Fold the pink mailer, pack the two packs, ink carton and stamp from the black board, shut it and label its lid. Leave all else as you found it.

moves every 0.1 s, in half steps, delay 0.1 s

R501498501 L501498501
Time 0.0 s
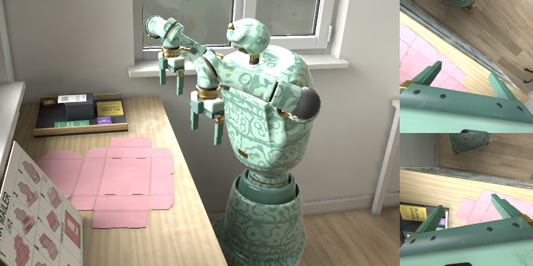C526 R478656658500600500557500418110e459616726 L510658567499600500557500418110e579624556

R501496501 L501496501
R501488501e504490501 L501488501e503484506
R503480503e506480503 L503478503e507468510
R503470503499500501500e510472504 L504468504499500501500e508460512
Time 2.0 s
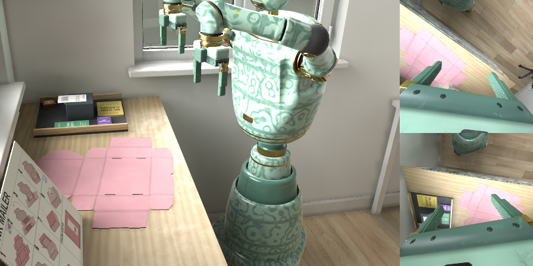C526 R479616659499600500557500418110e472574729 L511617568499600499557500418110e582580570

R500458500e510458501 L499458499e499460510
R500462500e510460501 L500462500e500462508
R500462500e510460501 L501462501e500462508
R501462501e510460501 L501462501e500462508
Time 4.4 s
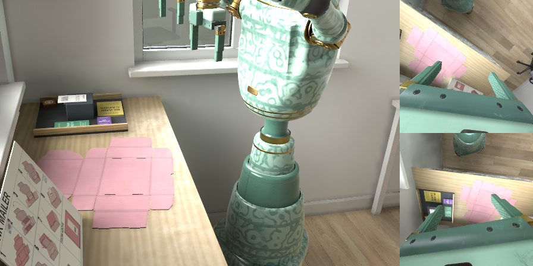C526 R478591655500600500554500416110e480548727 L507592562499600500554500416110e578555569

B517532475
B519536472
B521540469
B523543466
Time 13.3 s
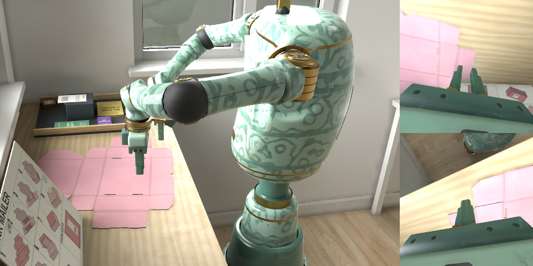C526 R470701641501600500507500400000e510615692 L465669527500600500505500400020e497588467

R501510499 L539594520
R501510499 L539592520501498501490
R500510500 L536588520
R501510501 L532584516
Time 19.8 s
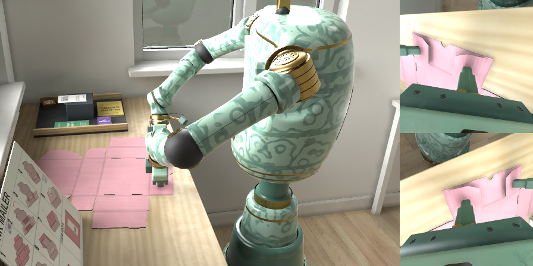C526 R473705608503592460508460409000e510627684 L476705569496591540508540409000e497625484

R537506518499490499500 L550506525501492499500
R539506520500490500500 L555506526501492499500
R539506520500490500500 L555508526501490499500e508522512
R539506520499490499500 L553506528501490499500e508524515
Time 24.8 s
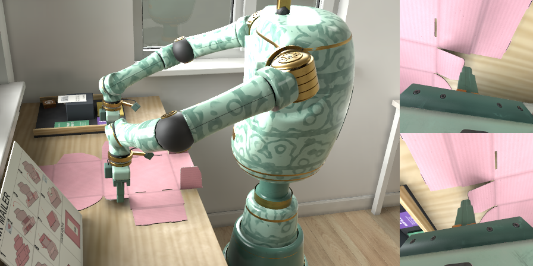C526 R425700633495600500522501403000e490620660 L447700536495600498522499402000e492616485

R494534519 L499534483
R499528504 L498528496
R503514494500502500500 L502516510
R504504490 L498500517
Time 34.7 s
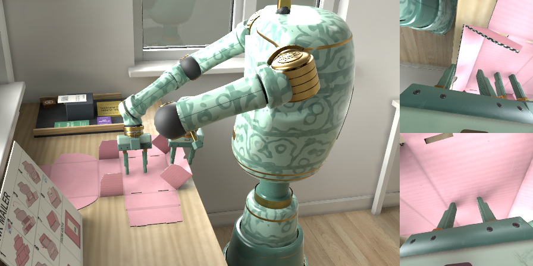C526 R453706588506595470598501522049e496634655 L488693587487597518403491478037e487619507

L469504493511500491479
L488510495508500488500
L506514500504498487485
L511508502503498491500
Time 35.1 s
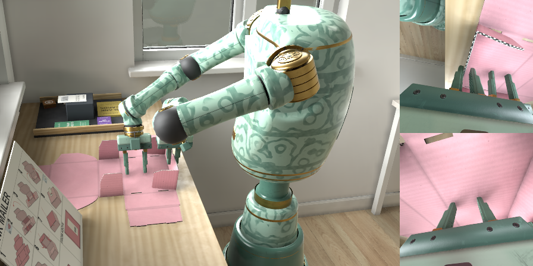C526 R453706588506595470598501522049e496634655 L484694586495597525402500478004e488620503

L519506504
L519506504
hold
hold
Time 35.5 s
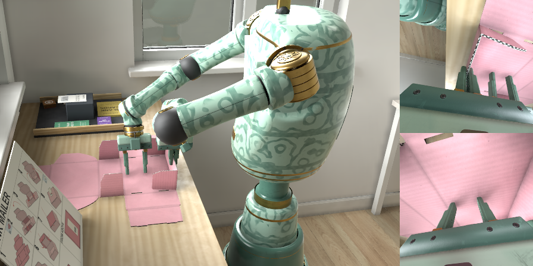C526 R453706588506595470597501522049e496634655 L484694586494597525402500478003e488620503

hold
R493470513503500503516
R481428526507500507532e483456536
R469408536509500508500e479442538
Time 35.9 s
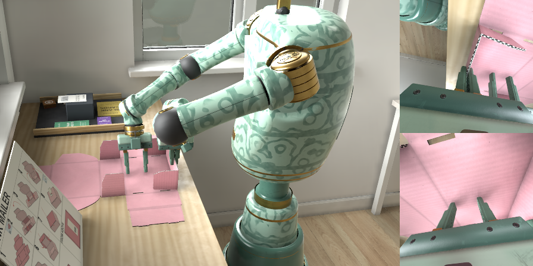C526 R452701590504596471597502522067e495630659 L485694586496597525402501478003e488620503

R462412544509502508514
R448428556510502512500
R436446569512502517513
R429458573513502518500
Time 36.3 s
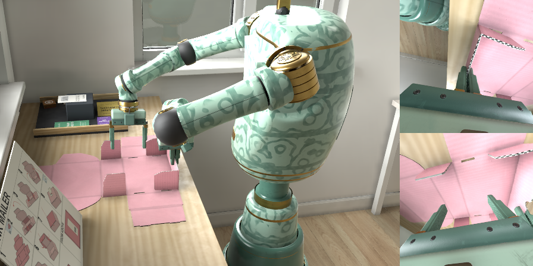C526 R442684600495598478597509522107e492620666 L485694586496597526402501478003e488620503

R432470568513502518500
R455508543510500512500
R479544513507500504500
R491560497504502501500
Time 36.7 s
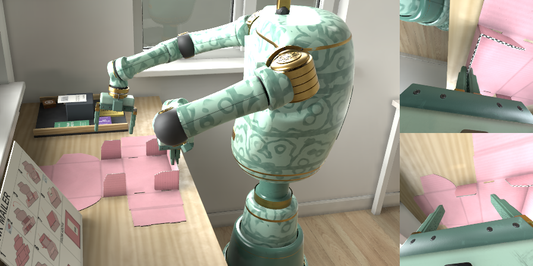C526 R430681612486598486596517522108e492617667 L485694586496597526402502478003e488620503

R496564496504502501500
R500574497
R507576498
R524546503
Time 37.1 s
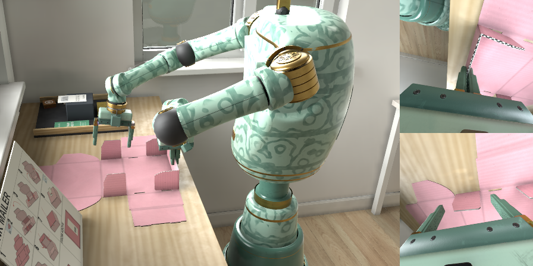C526 R429698612486598489596517522108e493626660 L485694586496597526402502478003e488620503

R536508509
R537478513501500496500
R536462511502500489500 L504506501
R536454511504500484500
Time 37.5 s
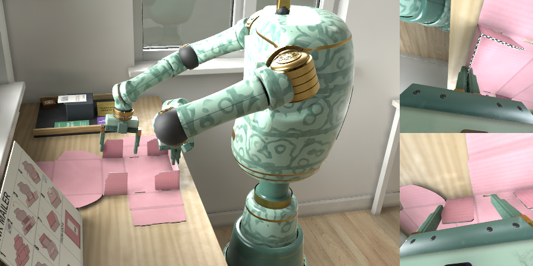C526 R436698614487599490597515522109e495625666 L486694586497597526402503479003e489620503

R540454516504498481500
R546458515502498483500
R551468512502500486500
R553480511504500490500
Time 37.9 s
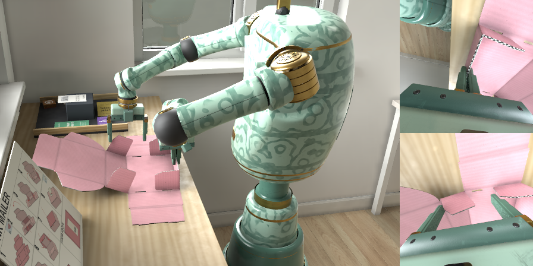C526 R444688617498600492597504522109e496619673 L486694586498596526402503480003e489620503

R554496512503500494491
R547506511
R537514510
R521514506
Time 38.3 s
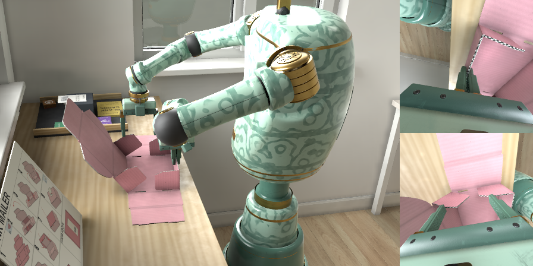C526 R453686619499600493598503522101e499618678 L486694586498596526402503480003e489620503

hold
R504512501
hold
hold
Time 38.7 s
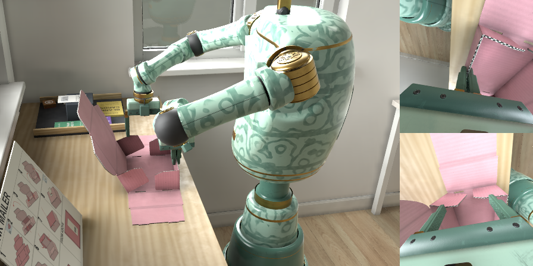C526 R456686619499600493598503522100e500618680 L486694586498596526402503480003e489620503

R514512500501506493488
R525516499500510494478e502498504
R520518499501508496500e503500503
R507520501500502497495
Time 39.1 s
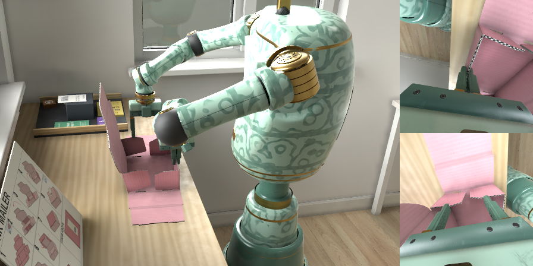C526 R459688619500600493598501518078e501618681 L486694586498596526402503480003e489620503

R500524500500500497500
R499524501 L499504499499496499527
R497522503 L500494497
L500480497500496500500
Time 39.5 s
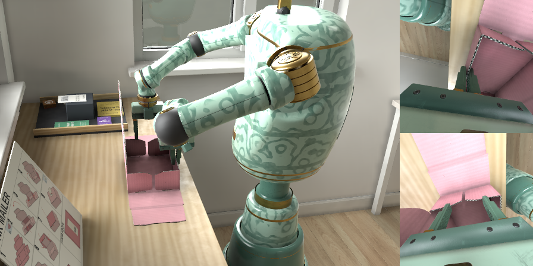C526 R460689619500600492598501517072e501619680 L486694586497597526402503479030e489620503

L501466493499484501500
L507458487496470502500
L506458479493466502500
L506466470493466502497
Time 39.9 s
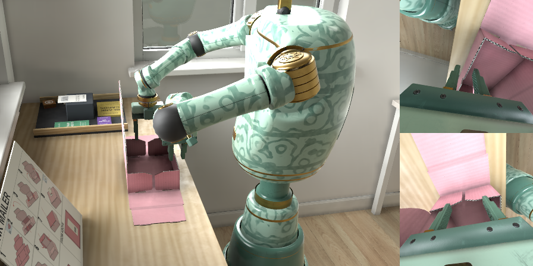C526 R460689619500600492598501517072e501619680 L488686584492597523407501464030e487614501

L504472460494464500500
L501478452497464497495
L499488442497464494500
L496496434498464493497
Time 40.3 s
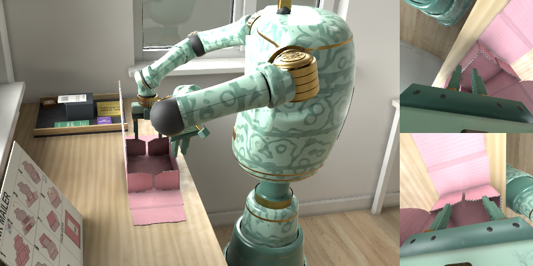C526 R460689619500600492598501517072e501619680 L489680574487598518420500440023e487610493

L493498431500466494500
L493500431500466494497
L492504432498464496500
L491508434497464494496
